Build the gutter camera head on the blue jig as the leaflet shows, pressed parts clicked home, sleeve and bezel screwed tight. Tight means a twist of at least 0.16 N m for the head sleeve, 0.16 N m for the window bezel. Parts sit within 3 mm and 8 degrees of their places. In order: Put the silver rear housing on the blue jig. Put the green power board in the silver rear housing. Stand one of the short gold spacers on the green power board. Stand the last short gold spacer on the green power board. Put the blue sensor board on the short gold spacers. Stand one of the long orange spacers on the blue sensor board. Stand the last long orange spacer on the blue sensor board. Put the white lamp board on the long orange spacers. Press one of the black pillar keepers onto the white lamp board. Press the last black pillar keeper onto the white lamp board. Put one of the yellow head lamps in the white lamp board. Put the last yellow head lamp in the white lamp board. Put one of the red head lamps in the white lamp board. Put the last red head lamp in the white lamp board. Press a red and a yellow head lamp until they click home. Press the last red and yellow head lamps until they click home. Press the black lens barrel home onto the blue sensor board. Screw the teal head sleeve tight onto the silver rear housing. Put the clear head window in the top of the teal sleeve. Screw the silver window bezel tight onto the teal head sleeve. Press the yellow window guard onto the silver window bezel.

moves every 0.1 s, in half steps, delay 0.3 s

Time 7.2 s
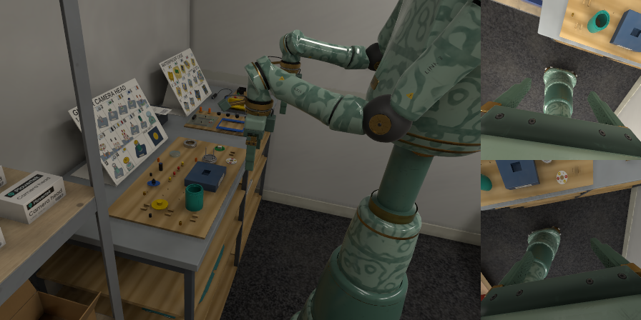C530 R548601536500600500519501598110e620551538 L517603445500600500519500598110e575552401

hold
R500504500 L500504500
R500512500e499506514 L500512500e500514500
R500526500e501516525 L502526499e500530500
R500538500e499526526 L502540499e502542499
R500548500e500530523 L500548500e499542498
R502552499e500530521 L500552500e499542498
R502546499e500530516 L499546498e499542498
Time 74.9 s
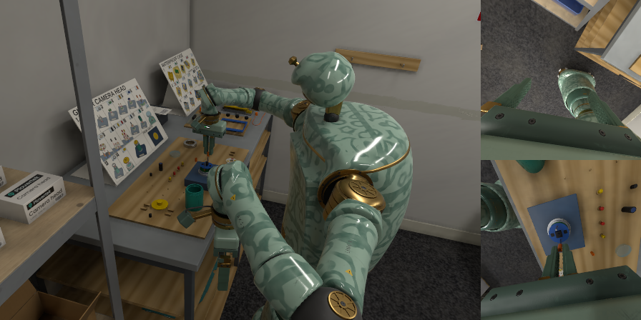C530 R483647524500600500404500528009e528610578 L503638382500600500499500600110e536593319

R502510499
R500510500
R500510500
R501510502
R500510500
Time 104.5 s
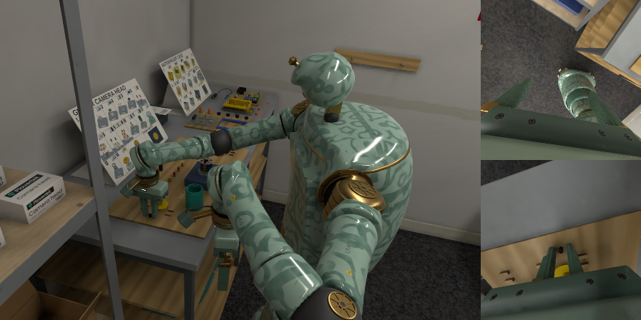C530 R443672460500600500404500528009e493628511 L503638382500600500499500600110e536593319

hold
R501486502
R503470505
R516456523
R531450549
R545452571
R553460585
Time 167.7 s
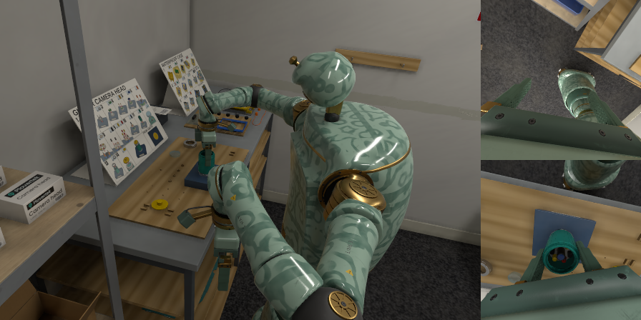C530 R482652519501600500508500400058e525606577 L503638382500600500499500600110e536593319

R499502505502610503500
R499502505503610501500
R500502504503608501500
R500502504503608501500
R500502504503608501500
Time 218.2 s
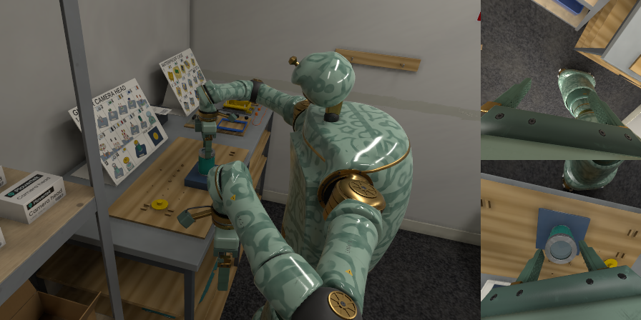C530 R482643519500600500527500404068e524602577 L503638382500600500499500600110e536593319

R502498499500500500480
hold
R500500500
hold
hold
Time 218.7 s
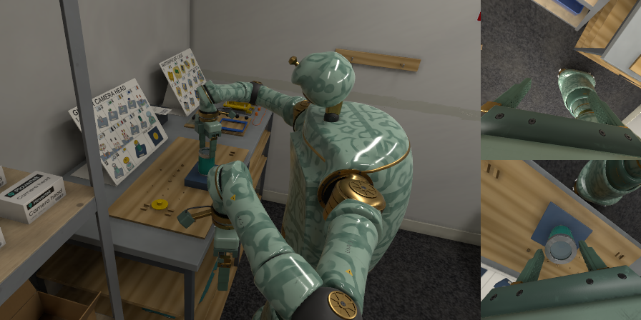C530 R482643519500600500553500415058e524603577 L503638382500600500499500600110e536593319

hold
R500500500500544500500
R500500500500588500500
R500500500500604500500
R500502500500604500500
R500502500500606500500
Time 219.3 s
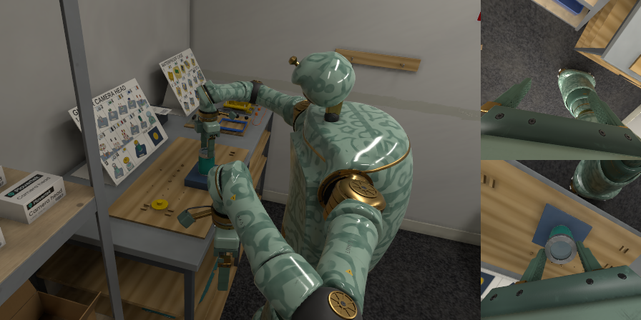C530 R482643519500600500534500406058e524603577 L503638382500600500499500600110e536593319

R500502500501606502500
R500502500501606502500
R500502500500606500500
R501502502500606500500
R501502502500606500500e502480499
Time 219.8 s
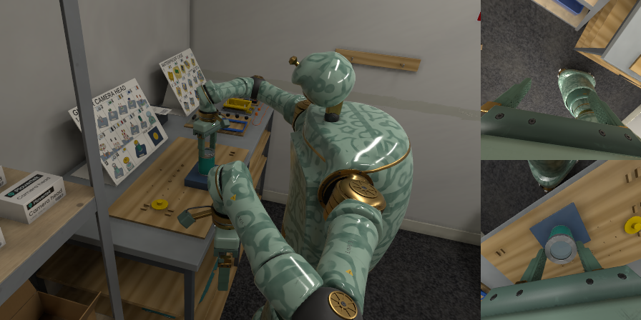C530 R482643519500600500441500419058e525598577 L503638382500600500499500600110e536593319

R501502502500606500500
R501502502500606500500
R501502502500606500500
R501502502502606499500
R503502501502604499500
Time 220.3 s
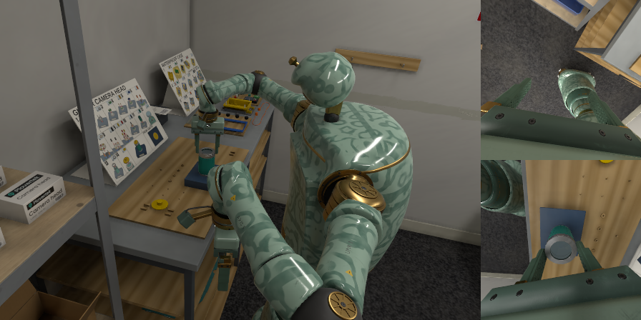C530 R482643519500600500400500504058e525593578 L503638382500600500499500600110e536593319

R503502501501604502500
R503502501501606502500
R501502502500606500500
R500502500502606499500
R502502499502606499500e498478497
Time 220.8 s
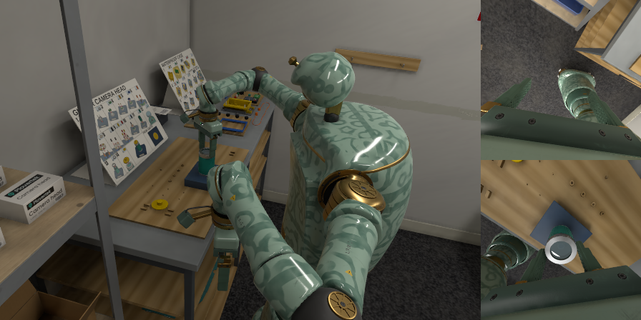C530 R482643519500600500447500585058e526589577 L503638382500600500499500600110e536593319

R503502501500606500500
R503502501500606500500
R503502501502606499500
R502502499502598499500
R502502499502562499500
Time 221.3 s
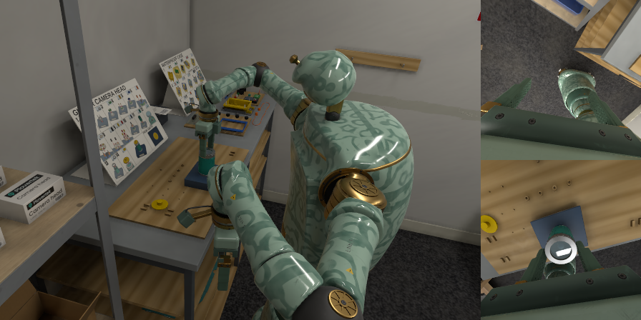C530 R482643519500600500541500591058e526585577 L503638382500600500499500600110e536592319

hold
R502502499500504500500
hold
hold
R502500499499498498510
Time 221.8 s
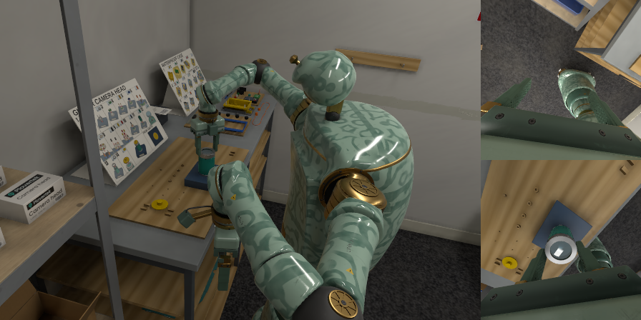C530 R482643519500600500584500555058e526582576 L503638382500600500499500600110e536593319

R502500499499492498509
R502498499500456500500
R503498501500416500500
R503498501500396500500
R500500500500394500500
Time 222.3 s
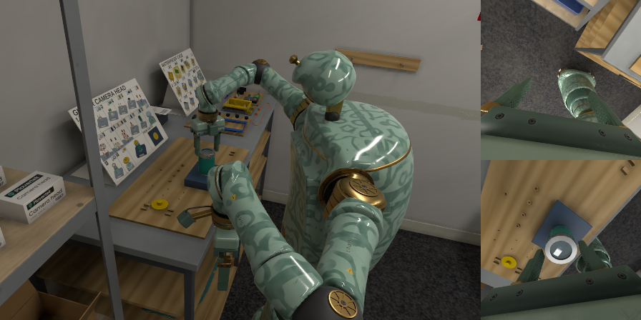C530 R482643519500600500581500559067e526582576 L503638382500600500499500600110e536593319

R500500500500396500500
R500500500500396500500
R500498500500394500500
R500498500500394500500
R500500500500394500500
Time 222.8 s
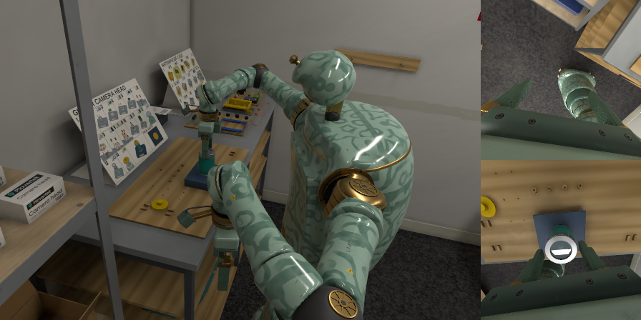C530 R482643519500600500501500600067e526586577 L503638382500600500499500600110e536593319

R503500501502394499500
R503500501500396500500
R502500499500396500500e497510499
R500500500500394500500
R500498500500394500500
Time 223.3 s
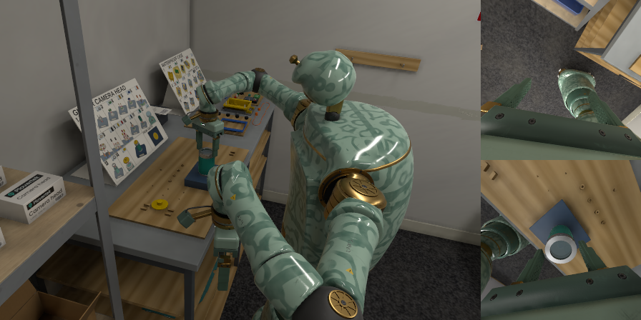C530 R482643519500600500417500556067e526590577 L503638382500600500499500600110e536593319

R500498500500394500500
R503500501500394500500
R502500499500396500500
R500500500500396500500
R500500500500394500500
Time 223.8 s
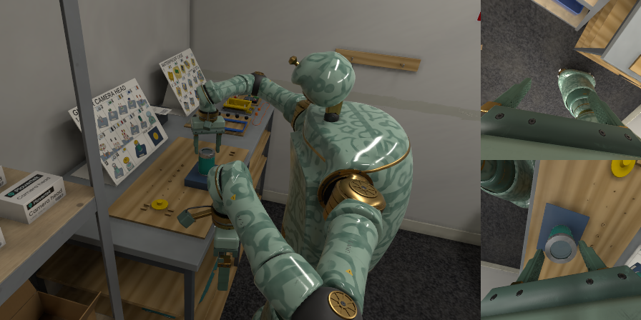C530 R482643519500600500407500463067e525594578 L503638382500600500499500600110e536593319

R500498500500394500500
R500498500500394500500
R500500500500394500500
R503500501500396500500
R503500501500402500500
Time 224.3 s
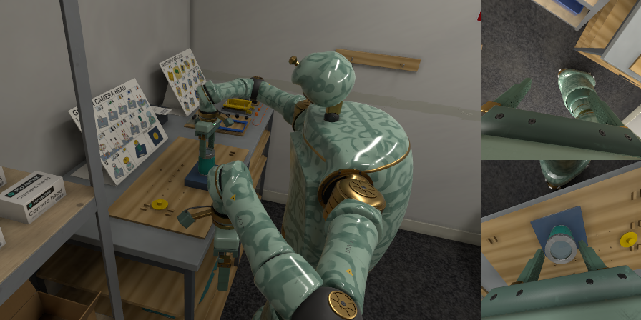C530 R482643519500600500478500402067e525599577 L503638382500600500499500600110e536593319

R500500500500438500500
R500500500500478500500
hold
R502498499500500500481
hold
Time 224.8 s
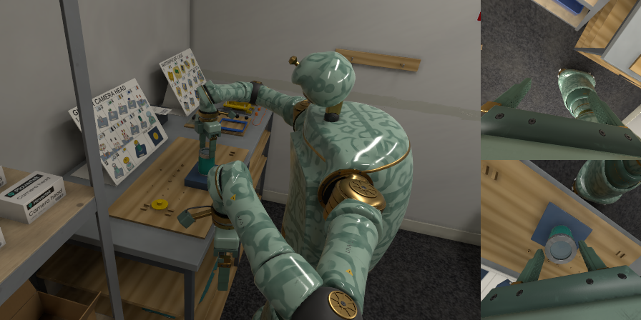C530 R482643519500600500552500414067e524603577 L503638382500600500499500600110e536593319

hold
hold
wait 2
R500500500500546500500
R500500500500590500500
R500500500500610500500
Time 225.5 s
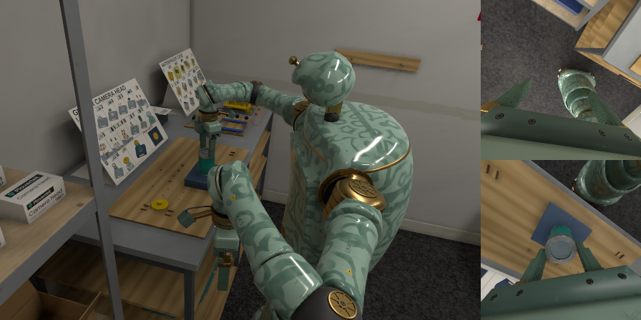C530 R482643519500600500552500415058e524603577 L503638382500600500499500600110e536593319

R500502500500610500500
R501502502500610500500
R501502502502610499500
R500502500502610499500
R500502500503610501500
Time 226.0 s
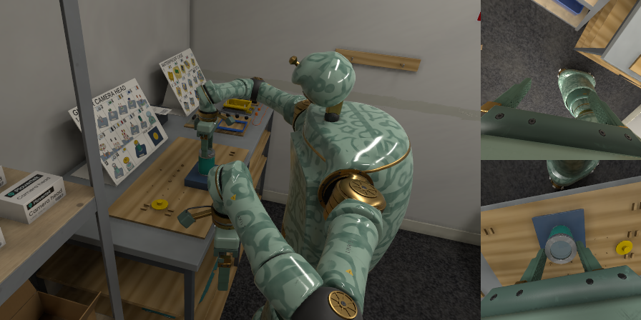C530 R482643519500600500472500404058e524599577 L503638382500600500499500600110e536593319

R501502502501612502500
R503502501500612500500
R500502500500610500500
R500502500500610500500
R501502502500610500500e501480497
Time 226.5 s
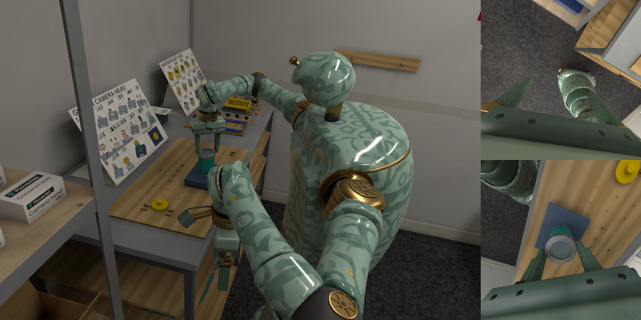C530 R482643519500600500403500474058e525595578 L503638382500600500499500600110e536593319

R503502501500610500500
R502502499500610500500
R502502499500610500500
R502502499500610500500
R503502501500610500500
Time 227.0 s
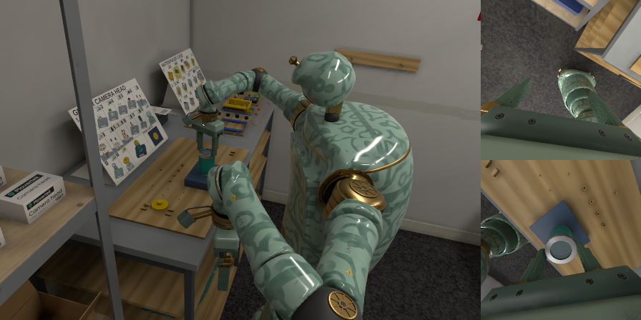C530 R482643519500600500427500568058e526590577 L503638382500600500499500600110e536593319

R503502501500610500500
R502502499500604500500
R502500499502566499500
hold
R502502499500506500500
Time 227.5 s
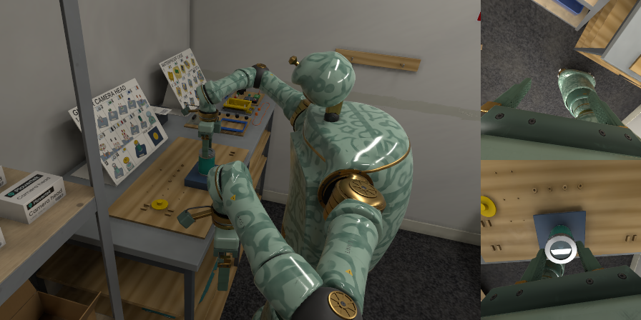C530 R482643519500600500519500598058e526586577 L503638382500600500499500600110e536593319

hold
hold
R502500499500500500510
R502498499500500500509
R500484500
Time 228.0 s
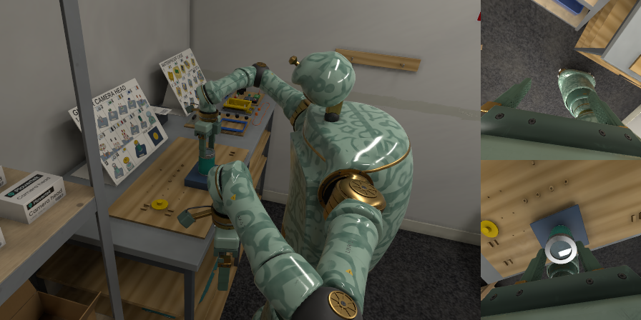C530 R482643519500600500538500593058e526585577 L503638382500600500499500600110e536593319

R499468498500500500497
R488450484e487464482
R475444468500500500493
R459478445
R446522430500500500494
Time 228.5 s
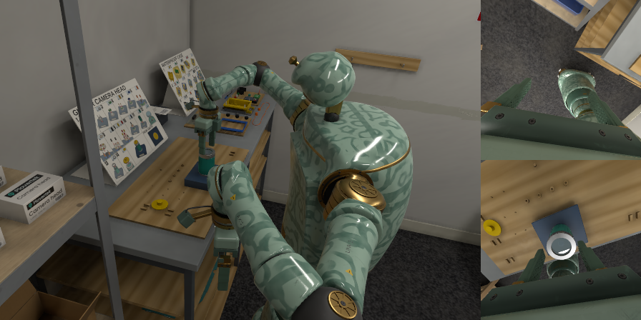C530 R482639519500600500538500593064e526584577 L503638382500600500499500600110e536593319

R440548424500498500500
R441554426500498500494
R443558425
R443558425498498501494
R443558425
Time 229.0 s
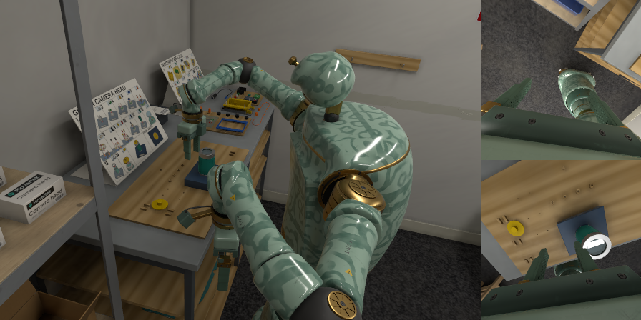C530 R469640503501600501537499593045e512578564 L502638382500600500499500600110e536593319

R443558425499498503494
R445556428
R450554434
R468548456
R485540481
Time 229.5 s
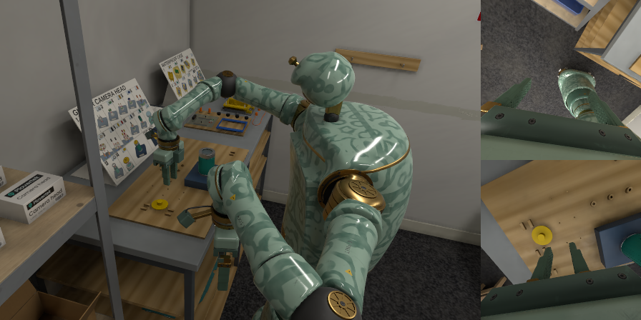C530 R453655483501600501536499593033e496586543 L502638382500600500499500600110e536593319

R495524496
hold
hold
hold
hold
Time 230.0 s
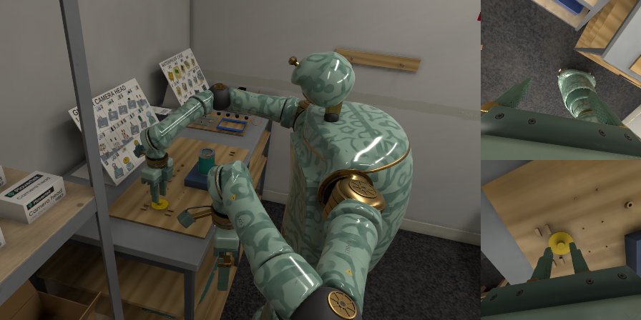C530 R447665475500600500536500593033e490594531 L503638382500600500499500600110e536593319

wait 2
R501508502
R501518502
R501526502
R501524502
R501516502
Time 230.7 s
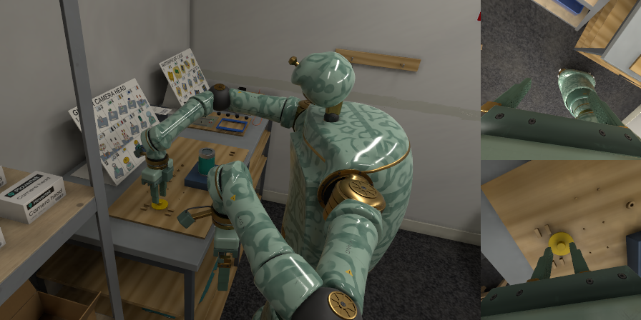C530 R447666475500600500536500593033e490594531 L503638382500600500499500600110e536593319

hold
hold
R500498500500500500476
hold
hold
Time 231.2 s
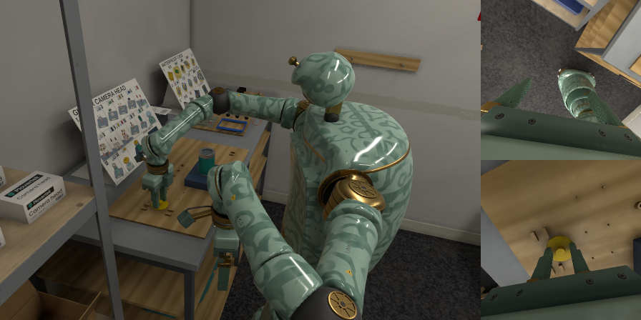C530 R447671475500600500536500593033e490597531 L503638382500600500499500600110e536593319

hold
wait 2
R502484499
R503464501
R508438509
R517418522
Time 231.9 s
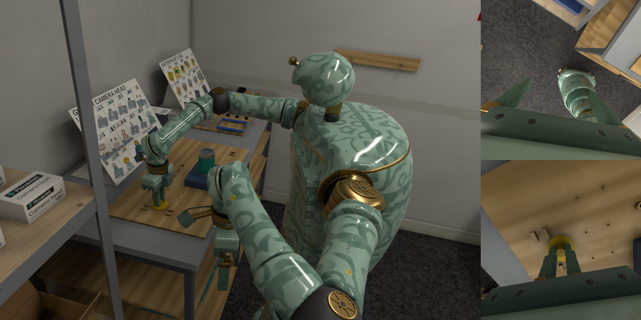C530 R447670475500600500536500593017e490597531 L502638382500600500499500600110e536593319

R533414541
R548422560
R559434574
R563446581
R567452584
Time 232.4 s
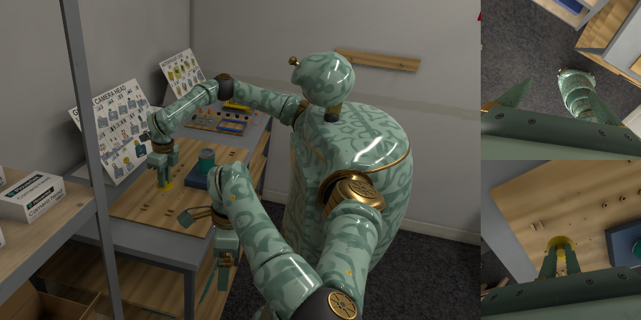C530 R452652482499600500536500593017e493587538 L502638382500600500499500600110e536593319

R567452584
R567450584
R566454582
R564472579
R557494571
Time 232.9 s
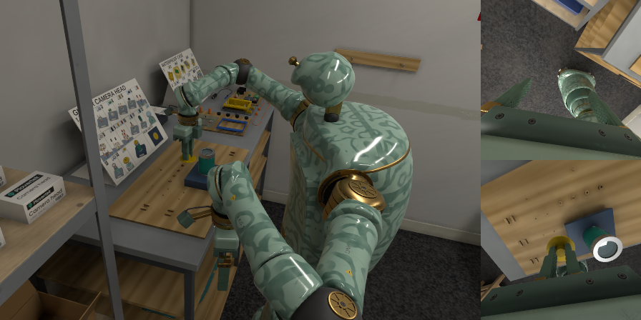C530 R469638503499600500536500593017e509579560 L503638382500600500499500600110e536593319

R536520546
R516534521
R503524505
R500508500
hold
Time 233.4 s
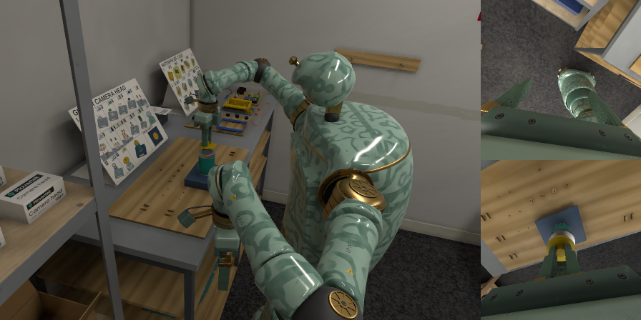C530 R482636519500600500536500593017e526580576 L503638382500600500499500600110e536593319

hold
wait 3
R501502502
R500504500
R502508499
R502510499
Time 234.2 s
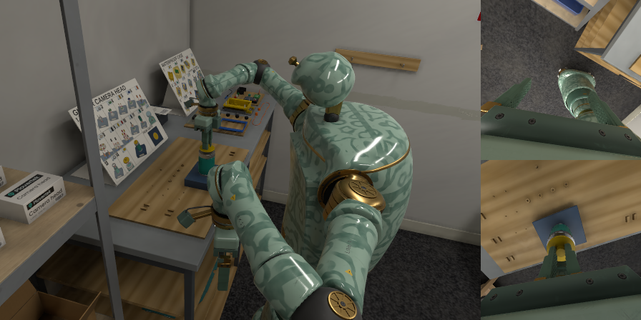C530 R482638519500600500536499593017e527582576 L503638382500600500499500600110e536593319

R501510502
R501510502
R500510500
R502514499
R500518500
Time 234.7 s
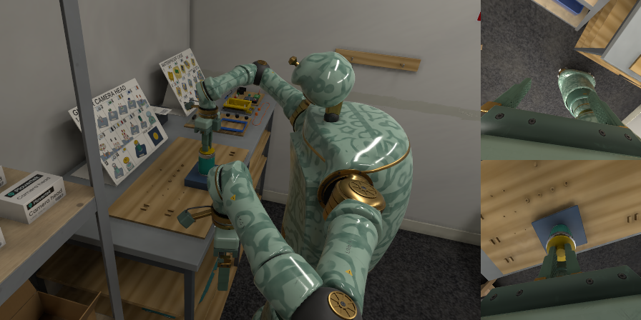C530 R482640520500600500536499593017e526583577 L503638382500600500499500600110e536593319

R500522500
R501524502
hold
R501522502499500498500
hold
